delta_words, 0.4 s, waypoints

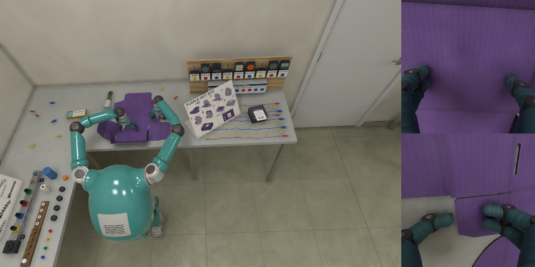R -401 1642 1231, -18 98 0, -98 -18 -2, 39, tips 0 -28 129, 12 28 130, -12 28 131. L -622 1628 1120, 0 100 1, -100 0 -2, 117, tips 0 68 145, 12 -66 146, -12 -66 147. Base. Camera 1646, -3 83 55, 100 4 0

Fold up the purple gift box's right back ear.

R left 11 down 3 away 1 tipaway 0 open 1t500499500i500500500m500500500 L left 1 down 18 tipnear 1 close 15t500489502i500502500m500503501 B500500500
